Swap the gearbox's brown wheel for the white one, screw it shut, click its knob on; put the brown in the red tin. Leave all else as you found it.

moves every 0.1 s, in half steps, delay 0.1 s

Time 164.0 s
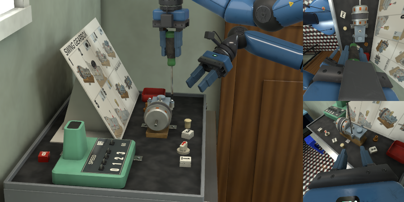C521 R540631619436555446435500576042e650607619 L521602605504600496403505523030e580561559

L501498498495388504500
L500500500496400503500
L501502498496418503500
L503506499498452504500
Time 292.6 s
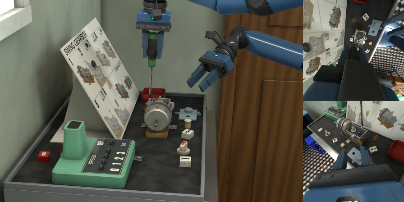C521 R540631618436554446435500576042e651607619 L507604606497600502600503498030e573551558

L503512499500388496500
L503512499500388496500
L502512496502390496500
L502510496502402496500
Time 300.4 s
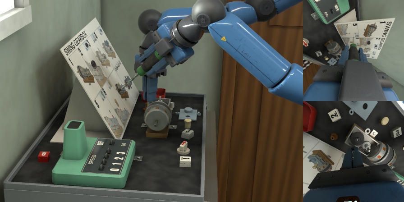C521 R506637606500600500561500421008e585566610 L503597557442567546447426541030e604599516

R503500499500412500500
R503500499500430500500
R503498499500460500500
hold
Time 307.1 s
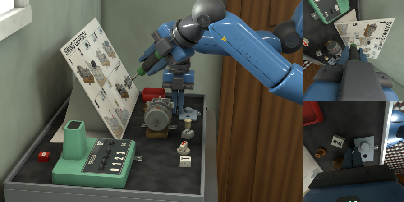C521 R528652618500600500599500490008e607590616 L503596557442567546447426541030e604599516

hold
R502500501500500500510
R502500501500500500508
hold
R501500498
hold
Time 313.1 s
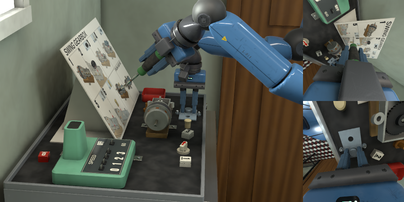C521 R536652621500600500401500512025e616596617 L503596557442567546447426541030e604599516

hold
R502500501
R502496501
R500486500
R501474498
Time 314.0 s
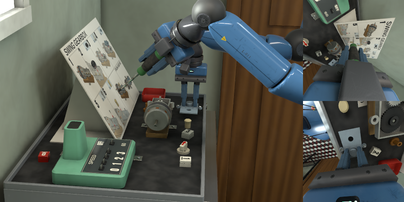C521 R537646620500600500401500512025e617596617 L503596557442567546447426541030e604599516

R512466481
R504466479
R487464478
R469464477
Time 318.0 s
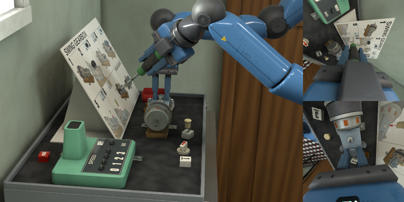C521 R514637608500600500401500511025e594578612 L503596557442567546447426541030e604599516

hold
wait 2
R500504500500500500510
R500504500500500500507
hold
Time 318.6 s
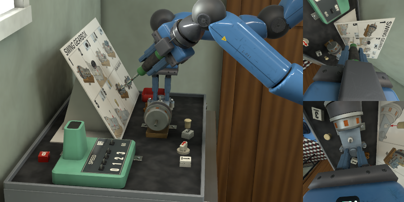C521 R514637608500600500401500511025e594578612 L503596557442567546447426541030e604599516

hold
hold
R500502500
hold
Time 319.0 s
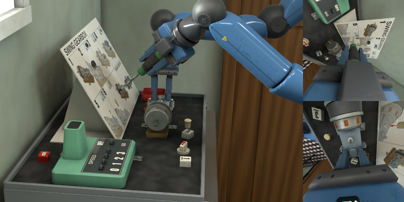C521 R514637608500600500401500511032e594578612 L504596557442567546447426541030e604599516

hold
R500498500
R500494500
R500482500
R502474501 L502498501500498500500
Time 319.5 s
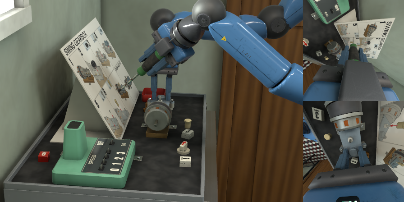C521 R514637608500600500401500511032e594578612 L503596557442567546447426541030e604599516

R508474502495506504500 L505498512505494496500
R513478505490510511500 L509500527508486488500
R522486509485516517500 L515502550514472480500
R529492513477524522504 L522504572522460471500
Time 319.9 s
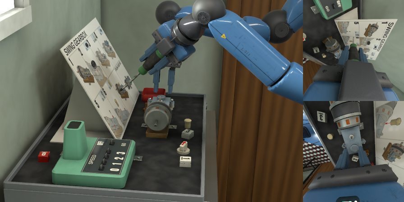C521 R516631608494600495402495517032e598582613 L504597561442569544439428533030e604599518

R537500516469530527500 L525506582521454463500
R540504518461534527506 L526504585518452460500
R543504517457534527500 L527506579515452458500
R543502517455534527507 L525506571509452455500
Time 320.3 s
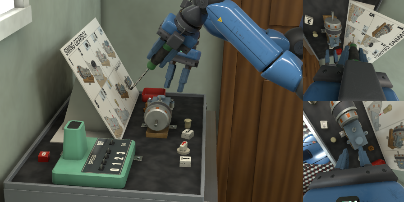C521 R524631612471592475411483542038e616595618 L510598579449579535415447497030e601596527

R543500517453532526500 L525506562499454453500
R543500517451530522500 L525506557493456452500
R543500517450526519500 L525506553488456453500
R538500517452522518503 L526504551485458454500
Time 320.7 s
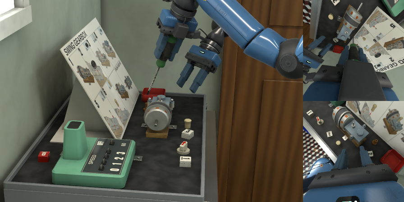C521 R534631616447572454427489567039e638604621 L515600593471594519409479466030e592586541

R529500514464516513500 L524502550482458457500
R518500509478510507500 L522500545481460463500
R508500502489504504500 L517498533484470474500
R503500499 L512500520490482484500
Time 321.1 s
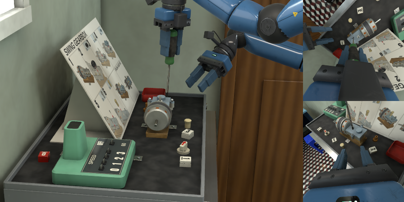C521 R540631619436555446435500576042e650607620 L520601603499600500420499440030e582567555

L505500507497490492500
hold
L501498498500500500500
hold
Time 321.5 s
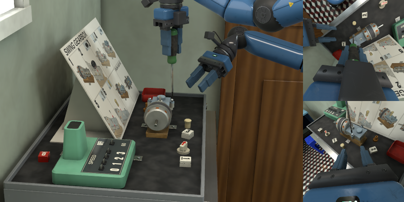C521 R540631618436554445435500576042e650607619 L521601605504600497424501435030e580561558

hold
hold
L500504500
L499510497
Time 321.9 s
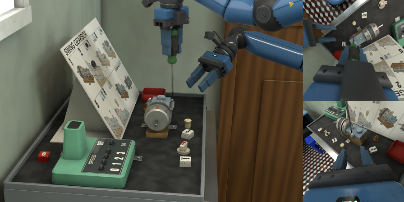C521 R540631619436554445435500576042e650607619 L521601605504600497424501435030e580561558

L501514498
L503514499500504500500
L504510497500522500500
L504508497501542498500
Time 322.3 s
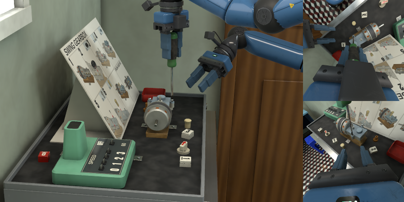C521 R540631618436554445435500576042e650607619 L521604605504600497423501436030e580562558

L504510497502570496500
L504512497503596495500
L504512497503608495500
L503512499504612493500
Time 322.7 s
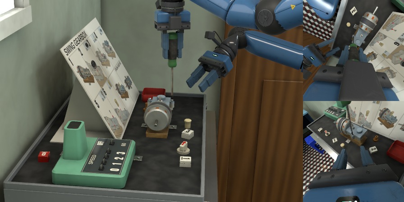C521 R540631618436554445435500576042e650607619 L522604605502600497400502492030e581563558

L503512499502614492500
L503512499502614492500
L503510499501602494500
L503508499503582495500
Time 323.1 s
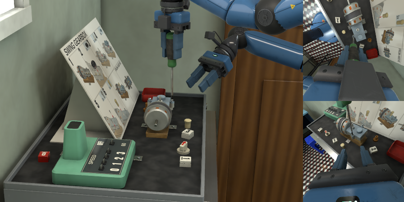C521 R540631618436554445435500576042e650607619 L521604605503600497429504570030e580563558

L503508499500548496500
hold
hold
hold
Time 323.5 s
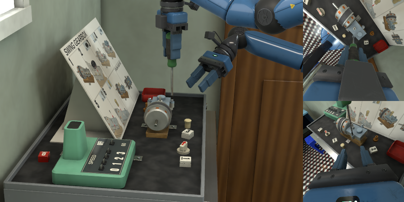C521 R540631618436554445435500576042e650607619 L521604605503600497452504588030e580562558

L501508498502522496500
L501508498502546496500
L501510498503572495500
L503512499503596495500
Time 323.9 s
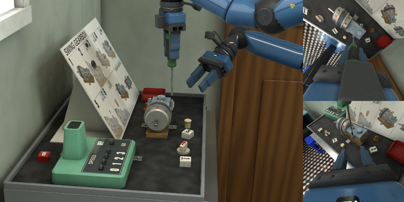C521 R540631618436554445435500576042e650607619 L521604605503600497468504595030e580562558

L503512499503610495500
L503512499503616495500
L504512497503616495500
L504512497503616495500
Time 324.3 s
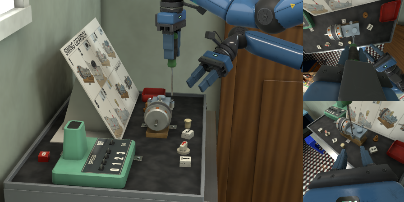C521 R540631618436554445435500576042e650607619 L522604605503600497555501583030e580562558

L504512497503616495500
L504512497504618493500
L504512497504618493500
L504512497503616495500
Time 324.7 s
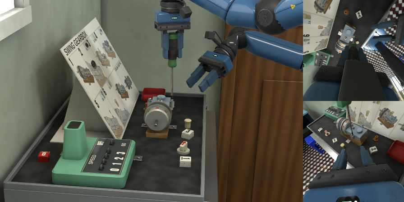C521 R540631618436554445435500576042e650607619 L522604605503600498600497509030e580563558

L504512497503616495500
L502512496503614495500
L501510498503602495500
L501508498501582494500
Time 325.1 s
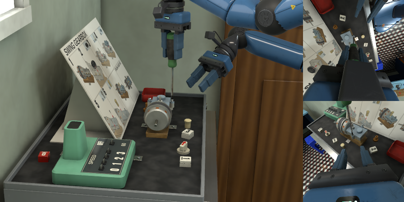C521 R540631618436554445435500576042e650607619 L522604605503600497578496437030e581563558

L500506500500548496500
L501506498499518497500
hold
hold
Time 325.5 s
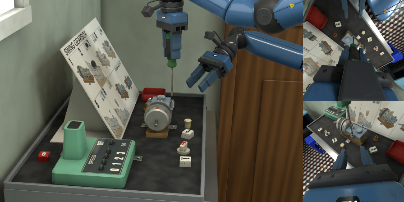C521 R540631619436554445435500576042e650607619 L522604605504600497547495412030e580562558

hold
L500498500500496500500
L499490502500490500500
L499488502498478499500
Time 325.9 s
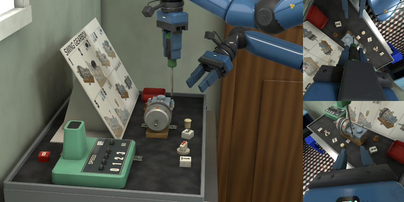C521 R540631618436554445435500576042e650607619 L522603605504600497549495413030e580562558

L500494500497462501500
L502496501498432504500
L502498501496406503500
L500498500496394503500
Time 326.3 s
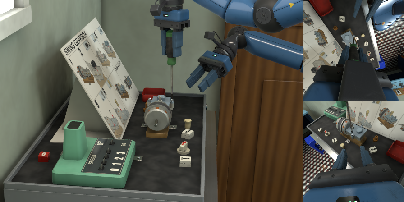C521 R540631619436554445435500576042e650607619 L522602606504600497580495440030e580562558

L500498500495388504500
L500500500495386504500
L499500502496386503500
L500498500496384503500
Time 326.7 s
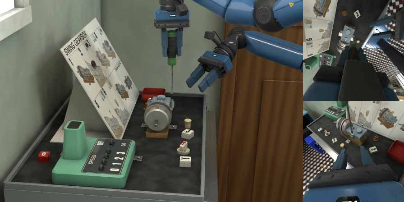C521 R540631619436554445435500576042e650607619 L521602606504600497597497522030e580561558

L500498500495384504500
L498500499495384504500
L498498499495384504500
L500498500495386504500
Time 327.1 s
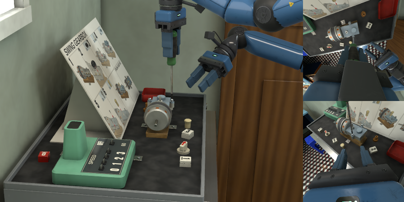C521 R540631619436554445435500576042e650607619 L521602606504600497553500585030e580561558

L501500498496386503500
L501500498496386503500
L501498498495384504500
L501498498495384504500
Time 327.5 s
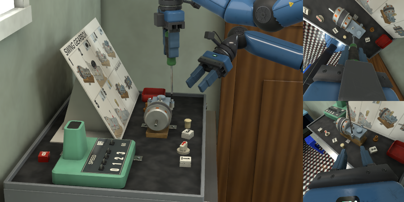C521 R540631619436554445435500576042e650607619 L521602605504600497458504591030e580561558

L501498498495384504500
L501498498495386504500
L500498500496386503500
L501500498496384503500
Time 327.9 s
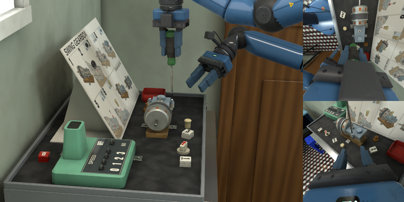C521 R540631619436554445435500576042e650607619 L521602605504600497403504524030e580561558

L501500498495386504500
L503500499495400504500
L502500501496420503500
L503508499497454501500
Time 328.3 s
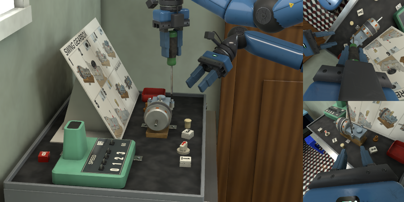C521 R540631618436554445435500576042e650607619 L521602605504600497416502446030e580561558

L503512499500488500500
L503510499500518500500
L504510497501544498500
L502512496502572496500
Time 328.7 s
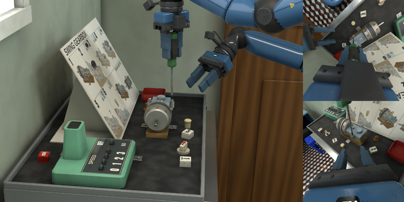C521 R540631618436554445435500576042e650607619 L521604605503600497417501444030e580562558

L502512496503596495500
L501512498503610495500
L501512498503614495500
L501512498504616493500
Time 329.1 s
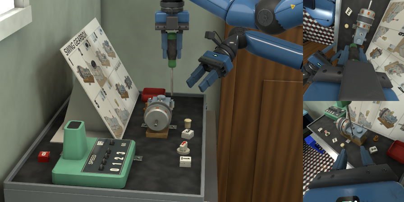C521 R540631618436554445435500576042e650607619 L522604605503600497401503515030e580563558

L501512498504618493500
L503512499503618495500
L503512499503618495500
L503512499503616495500
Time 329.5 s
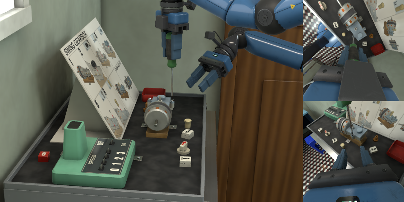C521 R540631618436554445435500576042e650607619 L521604605503600497450504586030e580563558

L503512499503616495500
L503512499503618495500
L503512499504618493500
L503512499504616493500
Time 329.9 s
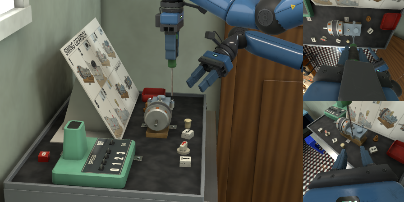C521 R540631618436554445435500576042e650607619 L522604605503600497535501593030e581563558

L503512499503616495500
L503512499503618495500
L503512499503618495500
L504512497503618495500
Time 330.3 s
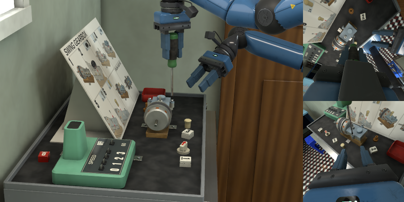C521 R540631618436554445435500576042e650607619 L522604605503600497595498532030e580562558

L504512497503618495500
L504512497504616493500
L502512496504614493500
L501510498503602495500
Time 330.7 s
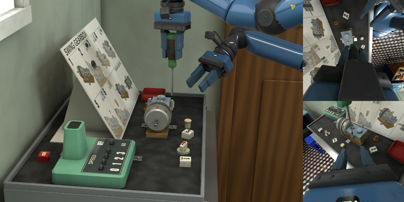C521 R540631618436554445435500576042e650607619 L522604605503600497584496446030e581563558

L501508498502584496500
L501506498500550496500
L501506498499518497500
hold
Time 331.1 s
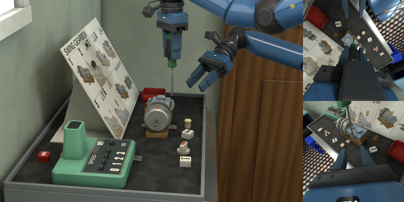C521 R540631619436554445435500576042e650607619 L522604605504600497548496412030e580563558

L503506499
hold
L500498500500496500500
L499490502498490499500
L499488502498478499500
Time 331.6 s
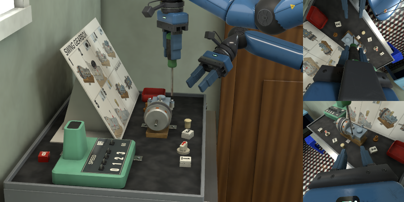C521 R540631618436554445435500576042e650607619 L522604605503600497549496413030e580563558

L500492500500462500500
L500496500499434502500
L502498501496408503500
L502498501495394504500
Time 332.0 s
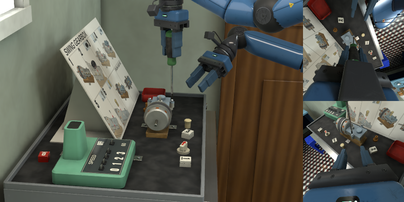C521 R540631619436554445435500576042e650607619 L521602605504600497568495427030e580561558

L500500500495386504500
L499500502494386504500
L499500502495386502500
L500498500495386504500
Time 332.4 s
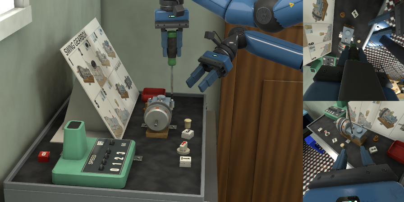C521 R540631618436554445435500576042e650607619 L521603605504600497600496501030e580561559

L499498497495384504500
L500498500495384504500
L500498500495384504500
L500500500495386504500
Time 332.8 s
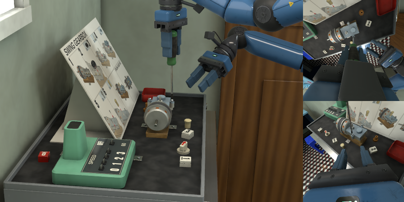C521 R540631619436554445435500576042e650607619 L521602606504600497562500578030e580561559

L499500497495386504500
L499498497495384504500
L501498498495384504500
L501498498495386504500
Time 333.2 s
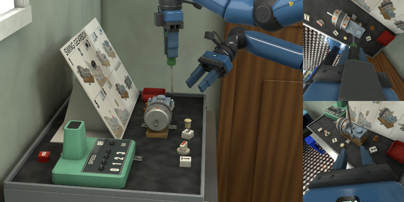C521 R540631619436554445435500576042e650607619 L521602605504600496468505594030e580561559

L501500498495386504500
L501500498495384504500
L500500500495384504500
L500498500497386505500
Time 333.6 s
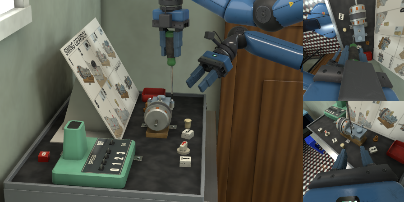C521 R540631618436554445435500576042e650607619 L521602605504600496406505534030e580561558

L503498499497388505500
L503500499496398503500
L503502499496418503500
L501506498497454501500
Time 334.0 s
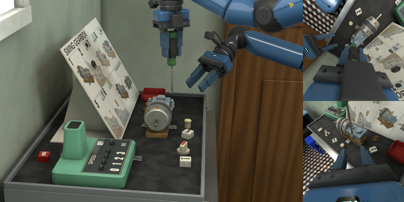C521 R540631619436554445435500576042e650607619 L521603605504600497412502453030e580561558

L503512499500488500500
L503510499500518500500
L504510497501544498500
L502512496502572496500
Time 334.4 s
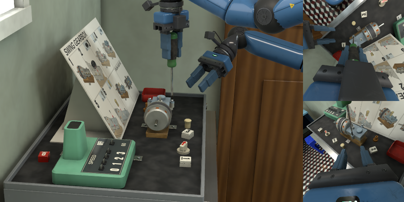C521 R540631618436554445435500576042e650607619 L521604605504600497420501440030e580562558

L502512496503596495500
L501512498503610495500
L501512498503616495500
L501512498503616495500
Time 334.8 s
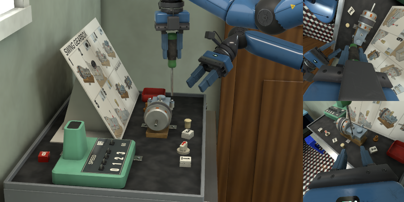C521 R540631618436554445435500576042e650607619 L521604605503600497400503493030e580563558

L501512498503618495500
L503512499503618495500
L503512499503616495500
L503512499503616495500
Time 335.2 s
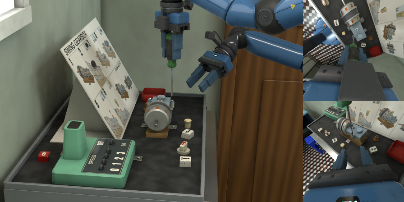C521 R540631618436554445435500576042e650607619 L521604605503600497440504580030e580563558

L503512499503618495500
L503512499503618495500
L503512499503616495500
L503512499503618495500
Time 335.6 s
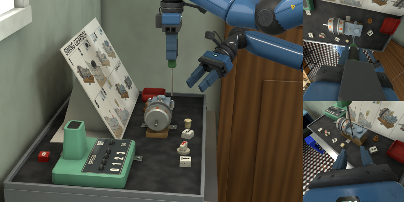C521 R540631618436554445435500576042e650607619 L522604605503600497514502599030e581563558

L503512499503618495500
L503512499504616493500
L503512499504616493500
L504512497503618495500
